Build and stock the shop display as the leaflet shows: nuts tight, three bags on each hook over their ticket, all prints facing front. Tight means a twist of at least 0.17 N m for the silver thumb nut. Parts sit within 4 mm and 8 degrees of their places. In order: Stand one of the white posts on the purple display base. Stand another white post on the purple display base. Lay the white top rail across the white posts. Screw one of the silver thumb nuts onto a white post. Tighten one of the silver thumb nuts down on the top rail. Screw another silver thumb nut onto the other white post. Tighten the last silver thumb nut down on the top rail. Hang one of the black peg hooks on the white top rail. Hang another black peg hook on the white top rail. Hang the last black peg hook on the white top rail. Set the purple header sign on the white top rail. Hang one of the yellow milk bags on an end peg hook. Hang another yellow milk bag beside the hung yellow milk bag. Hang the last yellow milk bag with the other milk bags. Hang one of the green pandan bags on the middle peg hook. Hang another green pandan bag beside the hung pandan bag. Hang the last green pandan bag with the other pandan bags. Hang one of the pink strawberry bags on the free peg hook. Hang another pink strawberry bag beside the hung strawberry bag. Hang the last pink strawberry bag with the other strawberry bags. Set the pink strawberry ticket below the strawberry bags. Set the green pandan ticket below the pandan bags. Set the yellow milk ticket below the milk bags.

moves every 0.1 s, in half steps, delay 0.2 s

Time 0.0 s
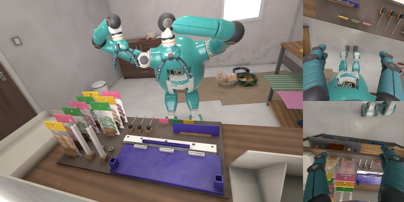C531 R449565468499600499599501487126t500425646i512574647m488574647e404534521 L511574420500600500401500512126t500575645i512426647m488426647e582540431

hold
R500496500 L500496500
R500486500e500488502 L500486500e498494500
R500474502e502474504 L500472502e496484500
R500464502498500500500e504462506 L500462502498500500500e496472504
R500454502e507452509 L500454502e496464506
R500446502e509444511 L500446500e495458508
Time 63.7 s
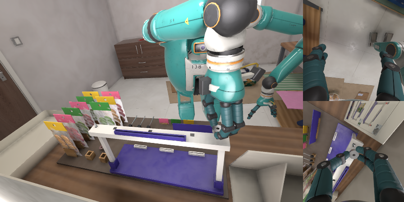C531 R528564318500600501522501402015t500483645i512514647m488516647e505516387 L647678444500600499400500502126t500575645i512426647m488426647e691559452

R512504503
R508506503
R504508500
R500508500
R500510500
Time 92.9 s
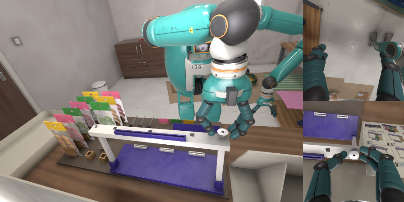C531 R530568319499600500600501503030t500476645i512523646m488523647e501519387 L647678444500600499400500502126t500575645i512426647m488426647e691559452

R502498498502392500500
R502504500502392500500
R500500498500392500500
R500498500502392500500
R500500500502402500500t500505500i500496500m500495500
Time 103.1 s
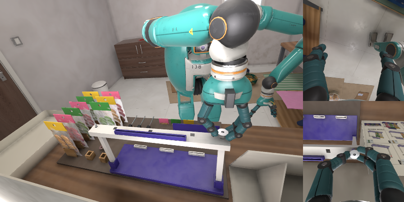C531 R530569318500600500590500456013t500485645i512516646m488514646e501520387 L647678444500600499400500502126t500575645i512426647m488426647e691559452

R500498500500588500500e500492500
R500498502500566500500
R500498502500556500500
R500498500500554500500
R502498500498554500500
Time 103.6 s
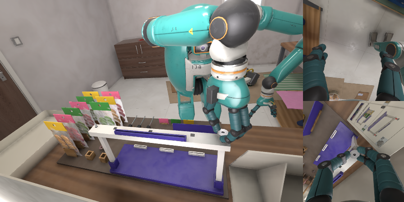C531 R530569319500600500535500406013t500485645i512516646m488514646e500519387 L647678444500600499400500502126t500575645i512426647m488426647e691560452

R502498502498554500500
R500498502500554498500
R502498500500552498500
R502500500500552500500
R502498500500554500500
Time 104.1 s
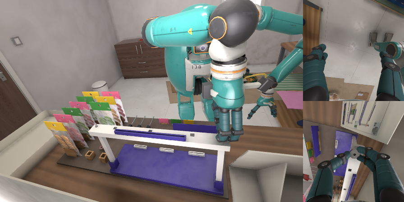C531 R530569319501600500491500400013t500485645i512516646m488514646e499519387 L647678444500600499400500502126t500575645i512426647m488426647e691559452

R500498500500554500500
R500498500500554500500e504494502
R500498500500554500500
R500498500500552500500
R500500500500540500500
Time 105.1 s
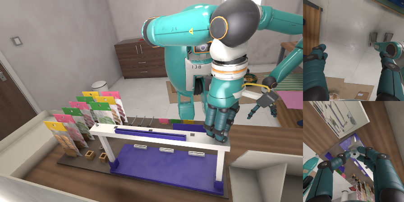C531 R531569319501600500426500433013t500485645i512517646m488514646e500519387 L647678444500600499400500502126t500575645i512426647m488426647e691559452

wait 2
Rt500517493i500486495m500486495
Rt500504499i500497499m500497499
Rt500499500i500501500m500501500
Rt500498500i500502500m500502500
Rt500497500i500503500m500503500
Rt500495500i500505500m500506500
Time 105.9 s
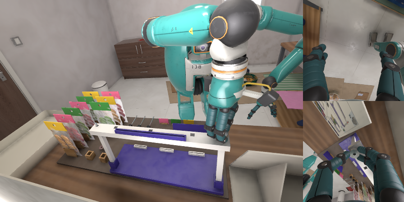C531 R531569319501600500428500431017t500483645i512518647m488516647e500519387 L647678444500600499400500502126t500575645i512426647m488426647e691559452

Rt500492500i500507500m500509500
Ri500505500m500507500
Rm500504500
hold
hold
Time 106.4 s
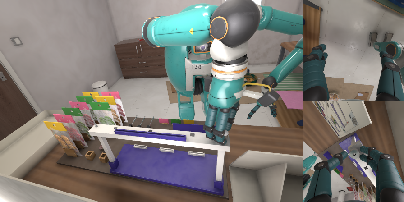C531 R531569319501600500428500431033t500475645i512525647m488525647e500519387 L647678444500600499400500502126t500575645i512426647m488426647e691560452

R500498500
hold
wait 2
R500484500
R498468502500498500500t500499500i500501500m500501500
R487464511500496500500
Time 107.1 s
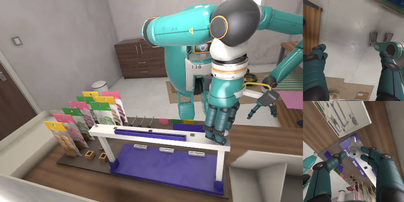C531 R531569319501600500428500431034t500474645i512525647m488525647e501518387 L647678444500600499400500502126t500575645i512426647m488426647e691560452

R470476524500492500500
R453494539500488500500
R440512552502484500500
R432520562502480500500e380506528
R428522565502478498500e383504538
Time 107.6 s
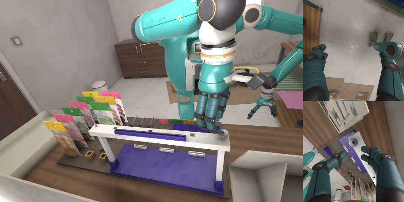C531 R523563325500600499433499426036t500473645i512526647m488526647e481516389 L647678444500600499400500502126t500575645i512426647m488426647e691559452

R423522569502478498500
R423524569502476500500
R423522569502476500500
R425522567502478498500
R423522567502478500500
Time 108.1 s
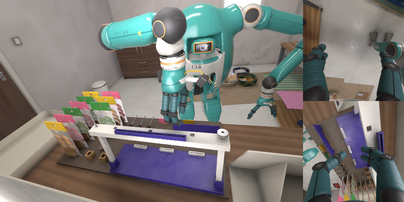C531 R503569343500600499450499414036t500473645i512526647m488526647e452518401 L647678444500600499400500502126t500575645i512426647m488426647e691559452

R422524565502476500500
R418524559502476500500
R412528552502478500500e443494572
R409532542500478500500e451492571
R408534534500476500500
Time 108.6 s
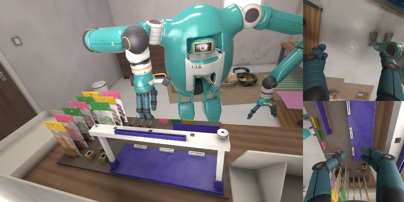C531 R481575359500600499470499405036t500473645i512526647m488526647e432519420 L647678444500600499400500502126t500575645i512426647m488426647e691559452

R406538528502476500500
R404536522500476500500
R403538518500476500500
R403538518500478500500
R402538520500478500500
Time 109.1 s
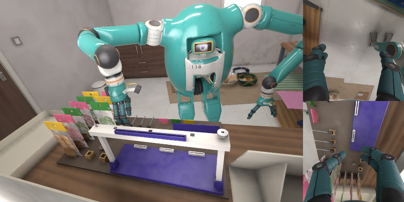C531 R455585367500600499491499400036t500473645i512526647m488526647e423518435 L647678444500600499400500502126t500575645i512426647m488426647e691559452

R402538520500476502500
R405540518500476502500
R409544518500478500500
R421556517500480500500
R437572514498484502500e498516498
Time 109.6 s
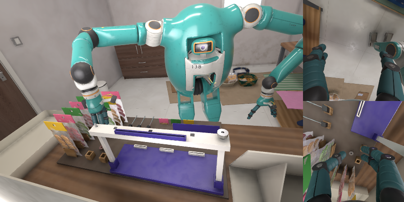C531 R429596371500600500513500401036t500473645i512526647m488526647e420519444 L647678444500600499400500502126t500575645i512426647m488426647e691559452

R461576507498490502500
R482568503
R496556502
R500536500500500500500
R502518500
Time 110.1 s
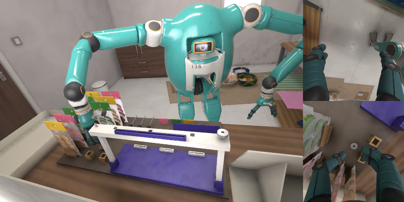C531 R417614373500600499522499403036t500473645i512526647m488526647e420526442 L647678444500600499400500502126t500575645i512426647m488426647e691559452

hold
R500500500
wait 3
R500510500
R500520500
R500526500
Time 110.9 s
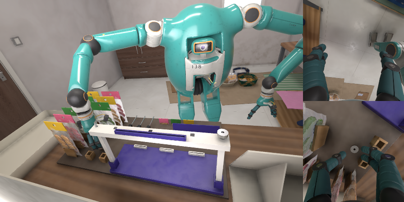C531 R417618373500600499522499403036t500473645i512526647m488526647e420527441 L647678444500600499400500502126t500575645i512426647m488426647e691559452

R500526498
R502524500
R502518500500500502500
R500510500
hold
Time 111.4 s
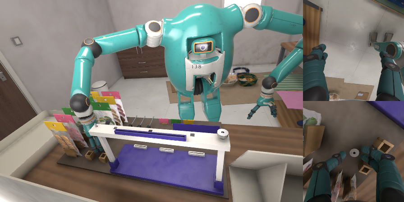C531 R418624373500600499522499403036t500473645i512526647m488526647e421531439 L647678444500600499400500502126t500575645i512426647m488426647e691559452

hold
Rt500504500i500496500m500496500
Rt500505500i500495500m500495500
Rt500505500i500495500m500495500
Rt500505500i500495500m500495500
Rt500505500i500495500m500495500
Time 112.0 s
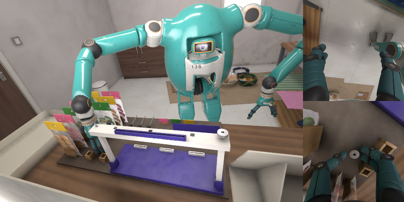C531 R418625373499600499522499403030t500476645i512524647m488523647e421531439 L647678444500600499400500502126t500575645i512426647m488426647e691559452

Rt500505500i500495500m500495500
Rt500505500i500495500m500495500
Rt500505500i500495500m500495500
Rt500501500i500499500m500499500
Rt500504498i500497498m500497498
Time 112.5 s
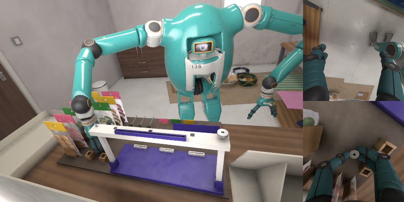C531 R418625373499600499522499403017t500482646i512517647m488517647e421531439 L647678444500600499400500502126t500575645i512426647m488426647e691559452

Rt500507496i500495497m500494497
Rt500509496i500494497m500493497
hold
hold
R500484500i500495499m500493498
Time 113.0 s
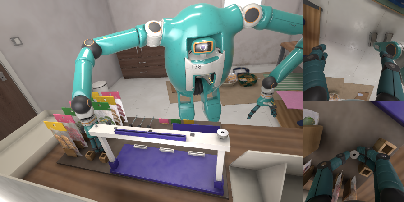C531 R417625373499600499522499403015t500484645i512516646m488516646e421531439 L647678444500600499400500502126t500575645i512426647m488426647e691559452

R500464498
R504440494
R511424491
R515410483
R520404475
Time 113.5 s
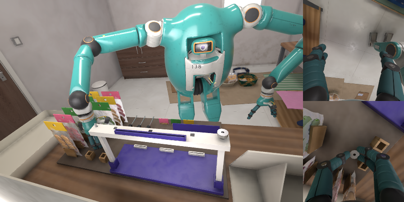C531 R418616372499600499522499403015t500484645i512516646m488516646e420525441 L647678444500600499400500502126t500575645i512426647m488426647e691559452

R524402474
R526404472
R526404470502500500500e511472481
R528406468e514476471
R533408462
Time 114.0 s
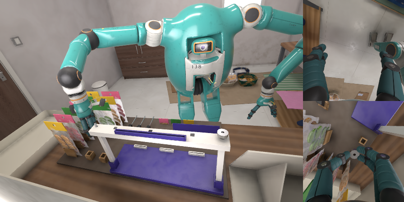C531 R424590366499600499523499403015t500484645i512516646m488516646e422518440 L647678444500600499400500502126t500575645i512426647m488426647e691559452

R537416460
R539424454
R537436452
R527458450
R515480451
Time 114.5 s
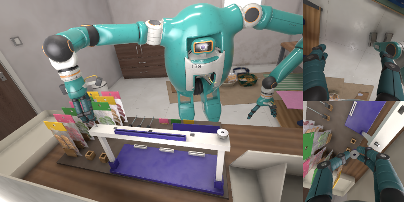C531 R434567356499600499523500403015t500484645i512516646m488516646e427515429 L647678444500600499400500502126t500575645i512426647m488426647e691559452

R503498460
R496506474
R495506488
hold
hold
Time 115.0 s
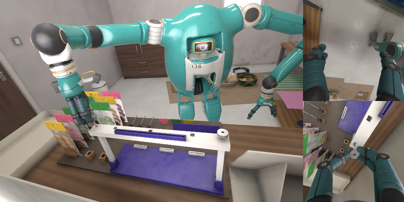C531 R436563346500600500523500403015t500484645i512516646m488516646e433516420 L647678444500600499400500502126t500575645i512426647m488426647e691559452

hold
R502500500
R508500501
R510502503
R512502503
R512502503
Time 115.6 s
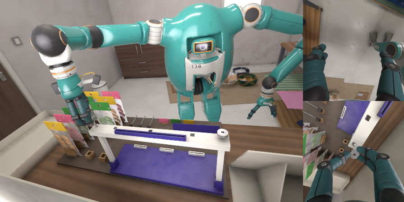C531 R437564346499600499523500403015t500484645i512516646m488516646e433516420 L647678444500600499400500502126t500575645i512426647m488426647e691559452

R510502503
R510502503
R508502503
R506504502
R502508500
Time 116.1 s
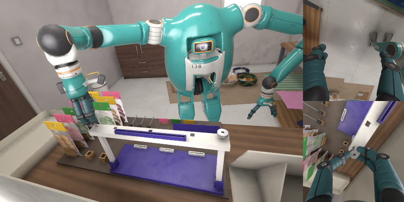C531 R440564347499600499523500403015t500484645i512516646m488516646e432516420 L647678444500600499400500502126t500575645i512426647m488426647e691559452

R500508500
R500508500
R500512500
R500500500
hold
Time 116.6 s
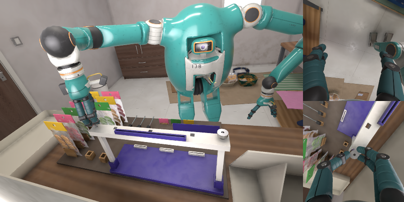C531 R440565347499600499523499403014t500484645i512516646m488516646e432517421 L647678444500600499400500502126t500575645i512426647m488426647e691559452

hold
hold
hold
hold
R498494500
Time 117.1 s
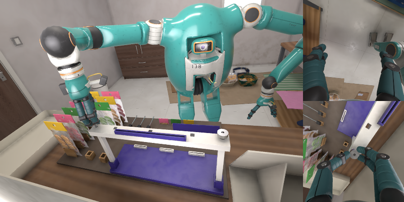C531 R440565347499600499523500403014t500484645i512516646m488516646e432517421 L647678444500600499400500502126t500575645i512426647m488426647e691559452

R498490498
R492490497
R484494497
R480498497
R482500495t500507498i500494498
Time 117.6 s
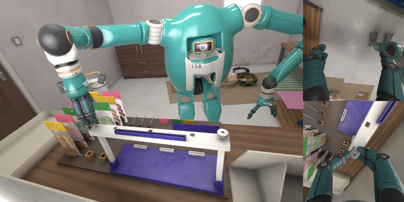C531 R438564346499600499523500403014t500484645i512516646m488516646e432516420 L647678444500600499400500502126t500575645i512426647m488426647e691559452

R490500497
hold
hold
R502500500
R506500500
R510500503
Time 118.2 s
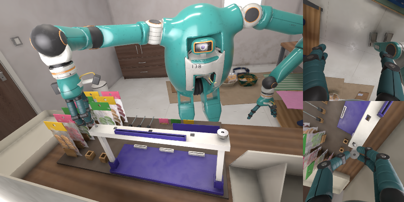C531 R436564346499600499523500403015t500484645i512516646m488516646e433516420 L647678444500600499400500502126t500575645i512426647m488426647e691559452

R512502503
R512502503
R510502503
R510502503
R508504503
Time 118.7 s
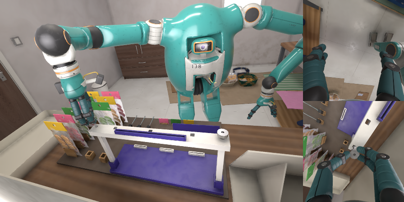C531 R439564346499600499523500403015t500484645i512516646m488516646e432517420 L647678444500600499400500502126t500575645i512426647m488426647e691559452

R504508502
R502510500
R500510500
R500510500
R500510500
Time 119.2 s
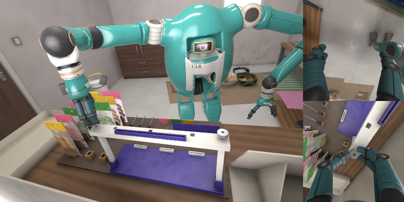C531 R440565347499600499523500403015t500484645i512516646m488516646e432517421 L647678444500600499400500502126t500575645i512426647m488426647e691559452

R500508500
hold
hold
R500500500
hold
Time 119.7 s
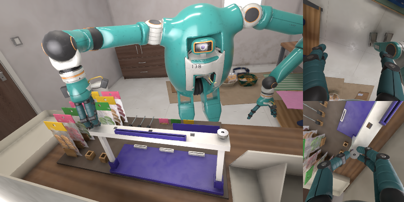C531 R440568347499600500523500403015t500484645i512515646m488516647e432518421 L647678444500600499400500502126t500575645i512426647m488426647e691559452

R500500500500512500500t500511496i500491497m500490496
R500500500500534500500t500515494i500488496m500487495
R502500500500562500500i500488495
R502500500498588500500t500516493i500488495m500486494
R502500500498602500500e500492502
R500500500498606500500m500486495
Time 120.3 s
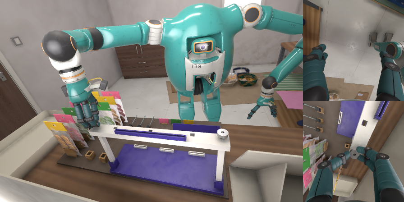C531 R440568347500600500489500401013t500484645i512515646m488516646e432518421 L647678444500600499400500502126t500575645i512426647m488426647e691559452

R500500498500608500500
R502500498500608500500
R502500498498608500500
R500500500498608502500e500492502
R500500500498608502500
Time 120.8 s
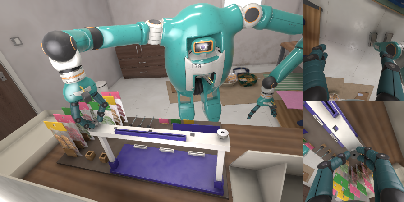C531 R441568347500600500411500455013t500484645i512514646m488515646e432518421 L647678444500600499400500502126t500575645i512426647m488426647e691559452

R500500498498608500500
R500500498498608500500
R500500500500608500500
R500500500500600500500e502494498
R500500498498582500500
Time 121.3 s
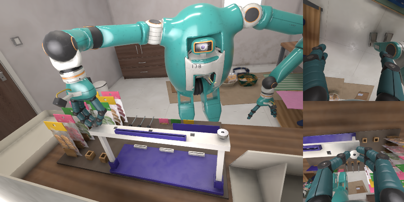C531 R441568346499600499414500551013t500484645i512515646m488515646e432517420 L647678444500600499400500502126t500575645i512426647m488426647e691559452

R500500500498554500500
R500500500500526500500
hold
hold
Rt500512495i500491497m500489496
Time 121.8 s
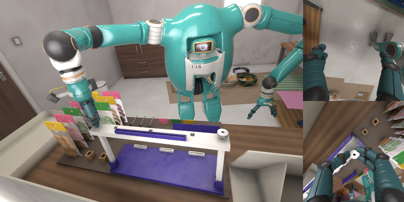C531 R441568346499600499452500588013t500484645i512515646m488515646e432516420 L647678444500600499400500502126t500575645i512426647m488426647e691559452

Rt500505499i500496499m500496499
Rt500499500i500501500m500501500
R500500500t500498500i500502500m500502500
Rt500497500i500503500m500503500
Rt500496500i500504500m500504500
Rt500494500i500506500m500506500
Ri500506500
Ri500503500m500503500
hold
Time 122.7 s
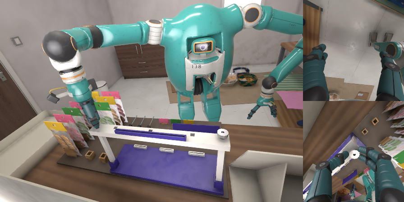C531 R441568346499600499451500587026t500478645i512521646m488521647e432516420 L647678444500600499400500502126t500575645i512426647m488426647e691559452

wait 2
R498500500500498500500
R498500500500478500500
R500500500500452500500
R502500502502424500500
R502500502502404500500
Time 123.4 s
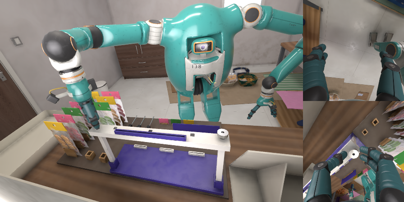C531 R440568346499600499442500581030t500476645i512523646m488523647e432516420 L647678444500600499400500502126t500575645i512426647m488426647e691559452

R500500502500394500500e498498502
R500500502500392500500
R500500502502392500500
R500502502502392500500
R500500500502390500500
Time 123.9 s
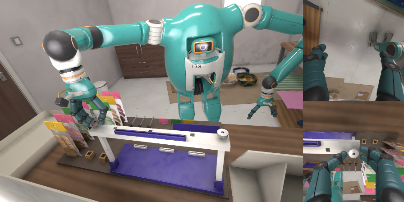C531 R440568347499600499400499504030t500476645i512523646m488523647e432517421 L647678444500600499400500502126t500575645i512426647m488426647e691559452

R498500502502390500500e500498500
R498500502502392500500
R498498500500392500500
R500500500502392500500
R498500500502392500500
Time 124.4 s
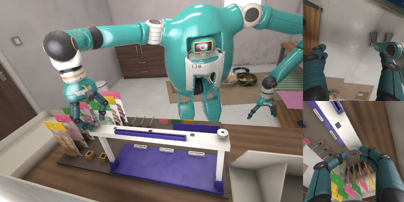C531 R440568347499600499444499417030t500476645i512523646m488523647e431517421 L647678444500600499400500502126t500575645i512426647m488426647e691559452

R498500500502392500500e500498500
R498500500502392500500
R498500500502390500500
R498500500502390500500
R500500498502392500500
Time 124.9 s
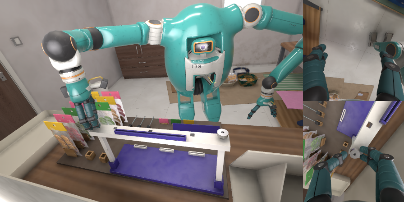C531 R440568347499600499531499405030t500476645i512523646m488523647e432518421 L647678445500600500400500502126t500575645i512426647m488426647e691559452

R500500498502392500500e502498500
R498500500502392500500
R498500500500392500500
R500502498502392500500
R500500498502390500500
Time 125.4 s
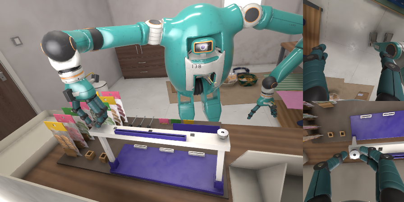C531 R439567347499600499599501486030t500476645i512523646m488523647e432519421 L647678444500600499400500502126t500575645i512426647m488426647e691559452

R500500498502390500500e502496498
R502500498502392500500
R502498498500392500500
R502502500502394500500t500503500i500497500m500496500
R500500500502410500500t500505500i500496500m500494500
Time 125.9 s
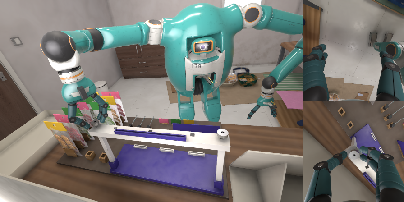C531 R440567346499600499565501576030t500476645i512523646m488523647e432519420 L647678444500600499400500502126t500575645i512426647m488426647e691559452

R500500500500434500500i500496500
R500500500500482500500t500505500i500496500m500494499
R500500500500532500500t500505500i500496500m500494499
R500500500500574500500t500499500i500496500m500494500e502492498
R498500502498598500500t500499500i500496500m500501500
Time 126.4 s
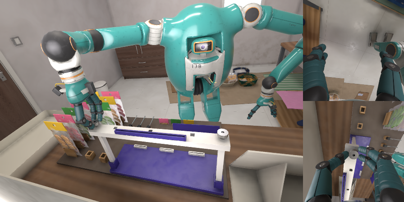C531 R440568346499600499518501598019t500481645i512518646m488517647e432520420 L647678444500600499400500502126t500575645i512426647m488426647e691559452

R498500502498606500500t500504499i500499500m500498499
R498502502498608500500t500513496i500496498m500494497
R500500500498608500500t500518493i500491496m500488495
R500500500500608500500t500518492i500489495m500486494e502494498
R500498502500608500500t500516493i500488496m500485495
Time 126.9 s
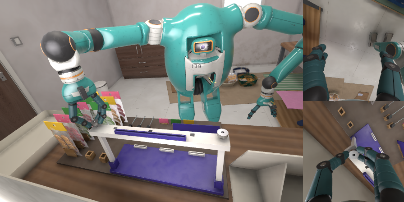C531 R439568346499600499589501545015t500483645i512515646m488516647e432519421 L647678444500600499400500502126t500575645i512426647m488426647e691559452

R500498502498610500500
R500498502498610500500
R500498502498608500500
R502500502498608500500e498496502
R502500502498610500500
